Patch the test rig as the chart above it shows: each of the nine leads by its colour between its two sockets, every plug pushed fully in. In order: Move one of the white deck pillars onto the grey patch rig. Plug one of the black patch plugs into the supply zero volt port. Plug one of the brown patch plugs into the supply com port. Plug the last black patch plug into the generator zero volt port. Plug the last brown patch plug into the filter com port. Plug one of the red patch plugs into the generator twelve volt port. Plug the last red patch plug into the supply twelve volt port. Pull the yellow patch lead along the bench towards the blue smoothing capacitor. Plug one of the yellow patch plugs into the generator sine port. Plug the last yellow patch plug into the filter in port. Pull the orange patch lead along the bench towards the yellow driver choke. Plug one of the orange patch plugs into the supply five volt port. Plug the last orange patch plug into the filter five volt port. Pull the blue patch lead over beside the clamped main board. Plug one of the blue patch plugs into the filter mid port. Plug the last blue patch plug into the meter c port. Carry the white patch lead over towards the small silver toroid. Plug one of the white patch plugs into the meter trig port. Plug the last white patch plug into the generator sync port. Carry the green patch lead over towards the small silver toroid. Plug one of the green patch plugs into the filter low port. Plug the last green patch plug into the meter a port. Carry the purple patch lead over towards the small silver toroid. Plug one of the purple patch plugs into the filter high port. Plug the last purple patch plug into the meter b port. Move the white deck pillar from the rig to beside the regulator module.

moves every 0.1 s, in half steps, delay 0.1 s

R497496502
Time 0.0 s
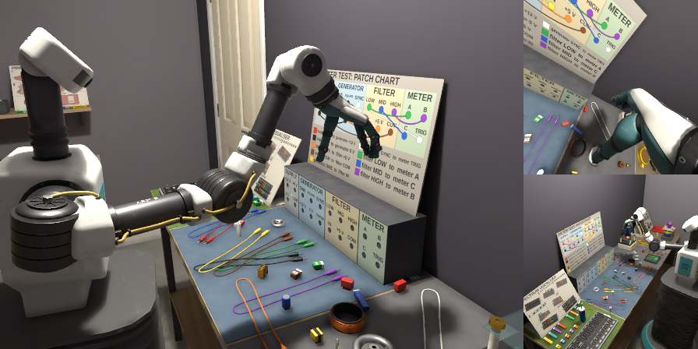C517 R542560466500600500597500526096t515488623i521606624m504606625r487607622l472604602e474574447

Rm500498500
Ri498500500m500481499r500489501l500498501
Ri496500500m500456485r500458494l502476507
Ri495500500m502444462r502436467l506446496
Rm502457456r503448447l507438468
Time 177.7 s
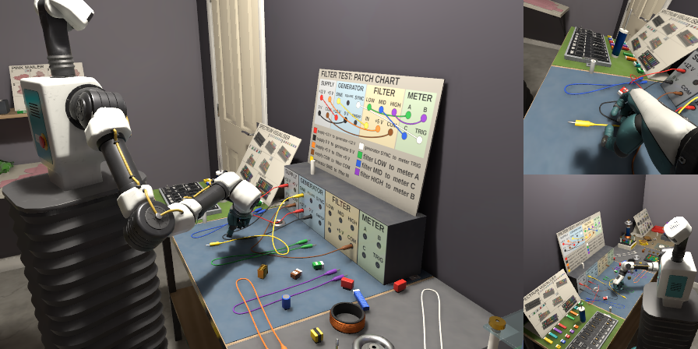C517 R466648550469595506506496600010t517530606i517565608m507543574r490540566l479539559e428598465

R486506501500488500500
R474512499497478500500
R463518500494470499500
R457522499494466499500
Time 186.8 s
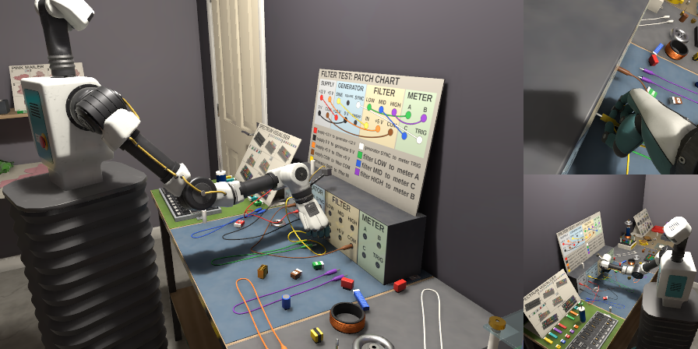C517 R541649543514590541538534414001t519535606i519556608m507545562r490543556l477542551e447599518

R500496500t502514492i503488492
Rt502516491i503486491
Rt502517490i503484490
Rt502519488i504483488
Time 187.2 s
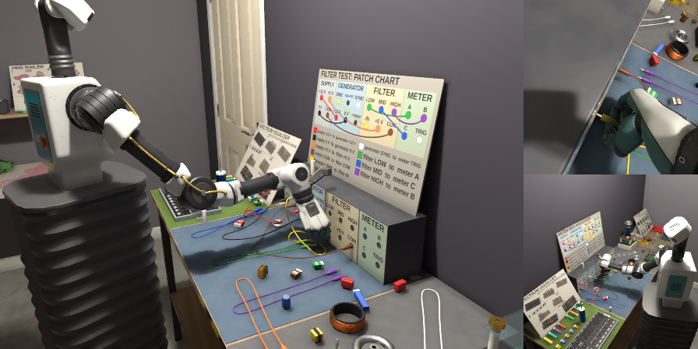C517 R541649543514590542538534414000t519535606i519556608m507545562r490543556l477542551e447599518

R500496503
R504496505t502519489
R505496506
R509494508
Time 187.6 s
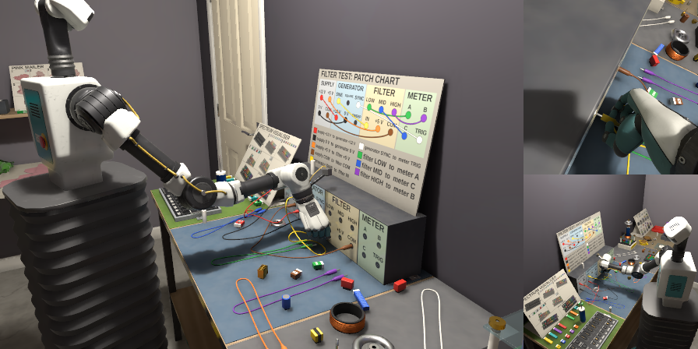C517 R541649543514590542538534414000t518536606i519556608m507545562r490543556l477542551e448599519

R512494509
R513494510
R514494512
R515494514
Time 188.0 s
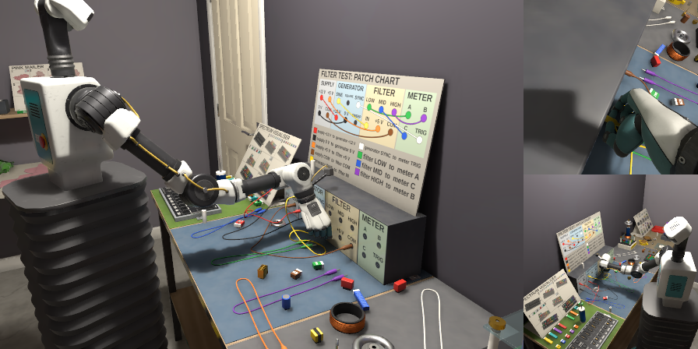C517 R543649544514590541538534414000t518536606i519556608m507545562r490543556l477542551e449597520

R518492514
R521492515
R521494515
hold
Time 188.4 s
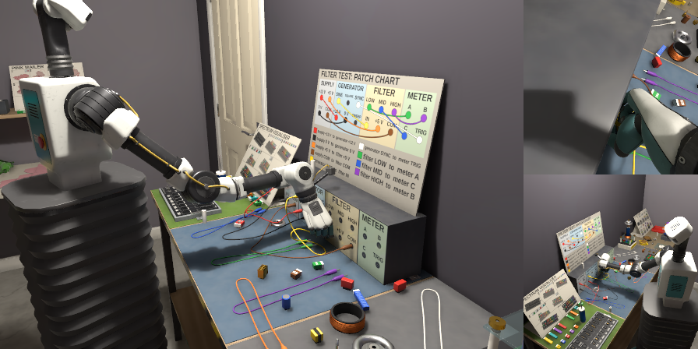C517 R544649545514590541538534414000t516536605i519556608m507545562r490543556l477542551e451595523

hold
R510494510
hold
R511494512
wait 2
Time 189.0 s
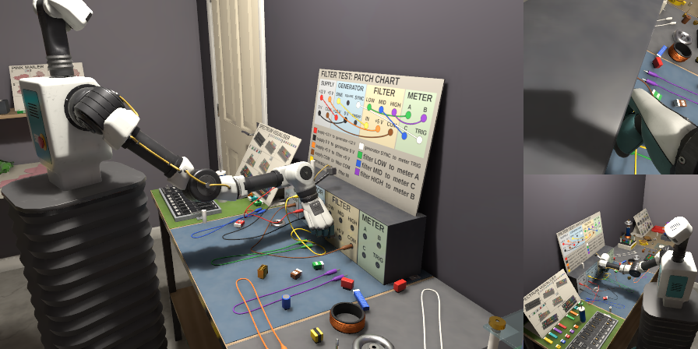C517 R545649545514590541537534414000t515536605i519557608m507545562r490543556l477542551e451595523

R502496506t504514492i503485491
R496496501500500500500t501506497i501494497
R496496501t500499500i500501500
Rt499497501i499503500
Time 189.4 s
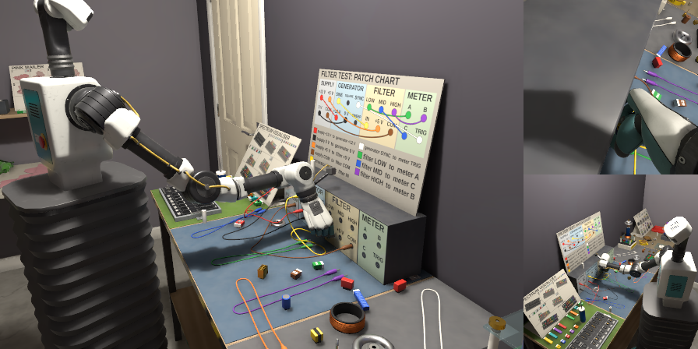C517 R544649545514590541537534414000t516536605i518557608m507545562r490543556l477542551e450596522

R497496502t500495501i500504500
R496494501t501492501i499507499m500499505r500499502l500500502
R493488498i499507499m500498507r500498506l501498504
R489480496499498498500t501498500i499505500m500499508r500499505l501497506
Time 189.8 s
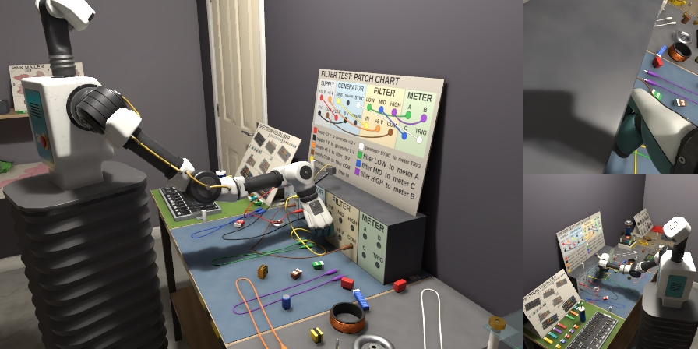C517 R544648545514590541537534414010t516529606i518563608m507545565r490542557l477542552e450596522

R482466489497488500500t501501500i500501500m499499507r500499503l501498504
R475454483496474501500r500498503
R472454479493456500500m500500503r500498503l501500502
R473464480490444500500t501500500i500499500r500499503
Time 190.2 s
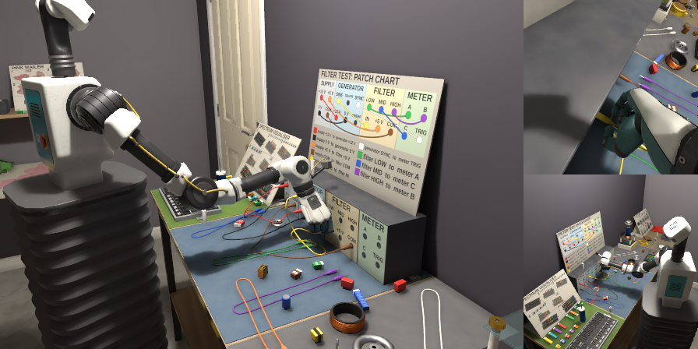C517 R541642542509591541547532418011t517529606i518566607m506543573r490540562l478540557e448598517

R475474483490440500500
R477476489490440500500m500500501r500501502l500500501
R478480491489440498500l500500501
R480482493489440498500
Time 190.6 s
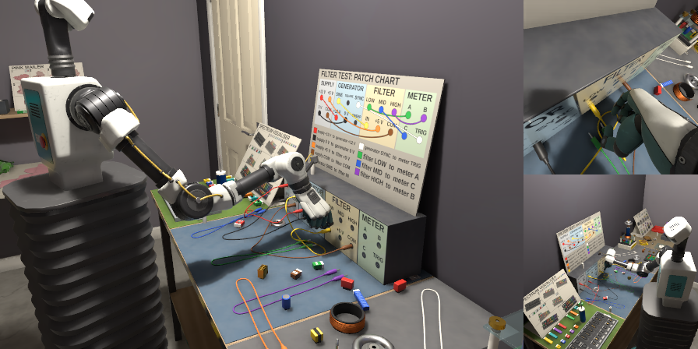C517 R536637539494594534577527442011t518529606i517565607m507543574r490540565l479540559e446601506

R480484493489438498500
R481484494489438498500
R482486496489438498500
R483484497490440497500
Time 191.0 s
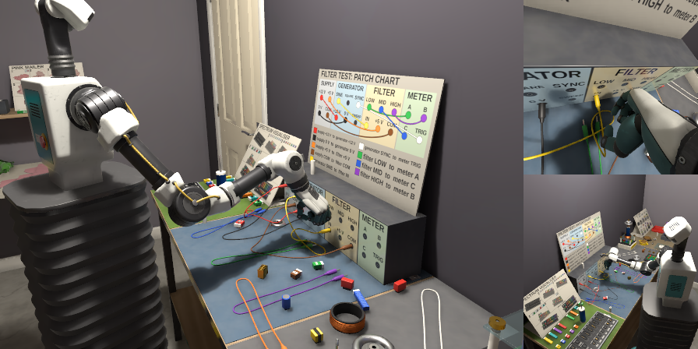C517 R532635537483596521595522477011t518529606i517565607m506543574r490540566l478540559e445600497

R483484497492440499500
R484484499493438498500
R488484501494438499500
R488484501496438498500
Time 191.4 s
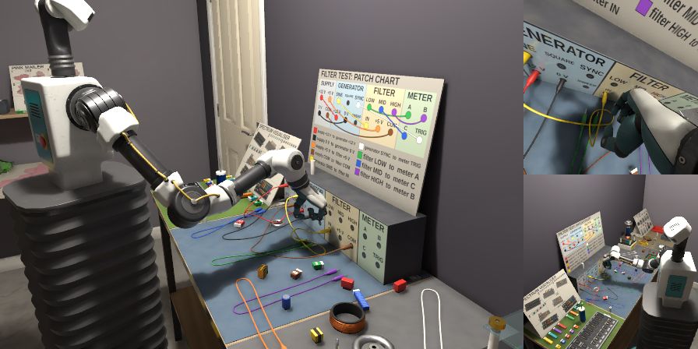C517 R529633536478597507596520517011t518529606i517565607m506543574r490540566l478540559e446598491

R491484502497438500500
R494484499499438498500
R496482498499438498500
R498482497498438497500
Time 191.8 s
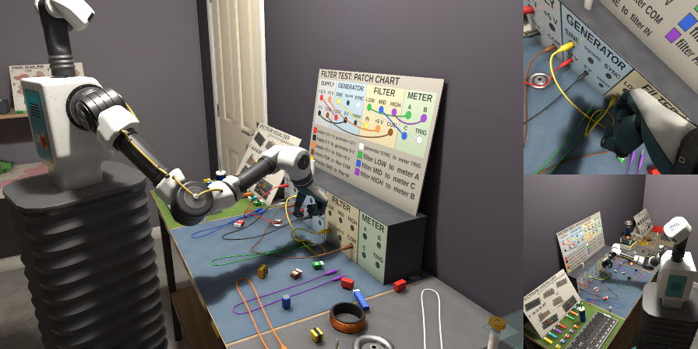C517 R528630536478598496581520555011t518529606i517565607m506543574r490540566l478540559e449594487

R499484496498438497500
R500486493498438497500
R501488492496438495500
R502490489496438495500
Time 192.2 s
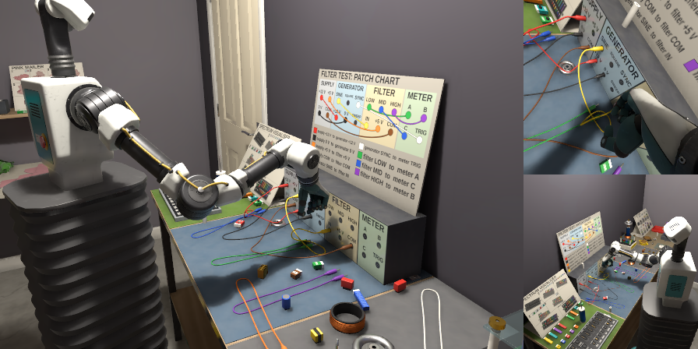C517 R528628534484598486551520583011t518529606i517565607m506543574r490540566l478540559e453590487

R499492488496438495500
R499494488495438494500
R497494490495438494500
R497496492496440495500
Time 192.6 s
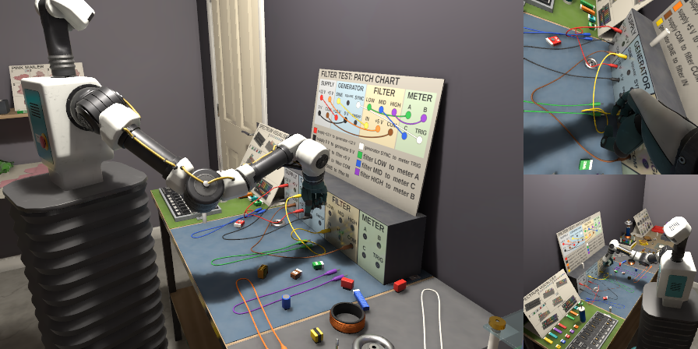C517 R529627532496598479513521597011t518529606i517565607m506543574r490540566l478540559e457587490

R495496494496438495500
R494496495499438496500
R492494496499438496500
R492494499500438497500
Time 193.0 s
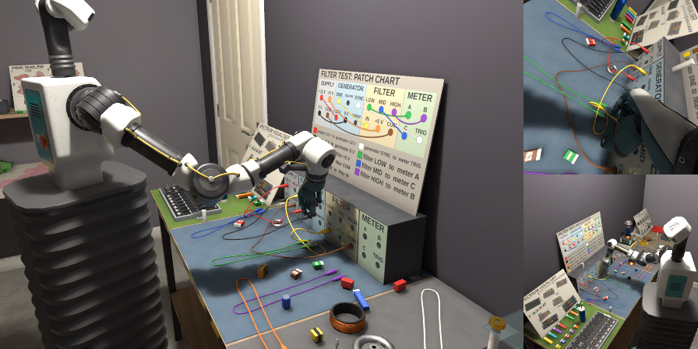C517 R529627530508597479473523593011t518529606i517565607m506543574r490540566l478540559e460585496

R488494501503440498500
R487494502504444499500
R488494504504454502500
R491494504504468502500
